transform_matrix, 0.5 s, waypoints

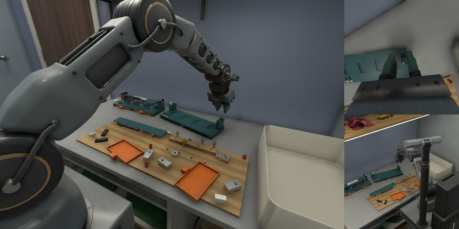R 691 -194 123, 48 -13 -87, -27 -96 0, 27. Base. Camera 11 -287 377, 81 42 -41, 46 -89 1
matrix: 0.836 -0.267 0.479 0.691 -0.232 -0.964 -0.133 -0.194 0.497 0.000 -0.868 0.123; gripper: 0.027
base: 0.000 0.000 0.000

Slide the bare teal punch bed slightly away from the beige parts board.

matrix: 0.836 -0.267 0.479 0.693 -0.231 -0.964 -0.133 -0.192 0.497 0.001 -0.868 0.044
